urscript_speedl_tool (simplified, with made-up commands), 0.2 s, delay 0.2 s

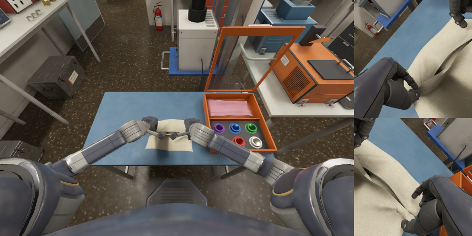R 60 636 304, 0 100 -1, -15 1 99, 33, tips 15 14 125, 15 79 126, 7 44 74, -10 40 66, -22 39 59. L -123 641 316, 0 100 0, -26 0 -96, 0, tips 15 -38 123, 17 -53 124, 7 -45 63, -11 -43 56, -22 -42 51. Base. Head 0 58. Camera 665, 0 85 53, 100 0 0

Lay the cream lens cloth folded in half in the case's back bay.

right: speedl(in_tool([0.000, 0.000, 0.028, 0.00, 0.00, 0.00]), a=5)
right: rq_move(168)
right: set_thumb([0.000, 0.000, 0.000])
right: set_index([0.000, 0.000, 0.000])
right: set_middle([0.000, 0.000, 0.000])
right: set_ring([0.000, 0.000, 0.000])
right: set_little([0.000, 0.000, 0.000])
left: speedl(in_tool([0.000, 0.000, 0.000, 0.00, 0.00, 0.00]), a=5)
left: rq_move(255)
left: set_thumb([0.000, 0.000, 0.000])
left: set_index([0.000, 0.000, 0.000])
left: set_middle([0.000, 0.000, 0.000])
left: set_ring([0.000, 0.000, 0.000])
left: set_little([0.000, 0.000, 0.000])
set_base([0.000, 0.000, 0.00])
set_head([0.00, 0.00])
